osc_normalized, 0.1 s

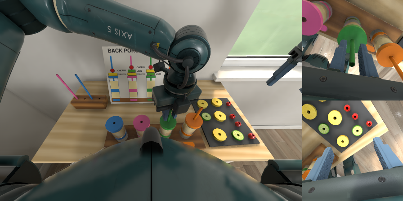R 337 -413 270, -1 0 -100, -43 -90 0, 72. L 282 -60 187, 0 1 -100, 26 -96 -1, 22. Base. Head 0 50. Camera 106 0 471, 64 0 -77, 0 -100 0

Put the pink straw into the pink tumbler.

[0.000, 0.000, 0.000, 0.000, 0.000, 0.000, -0.30, 0.000, 0.000, 0.102, 0.000, 0.000, 0.000, 0.60, 0.000, 0.000, 0.000, 0.000, 0.000]
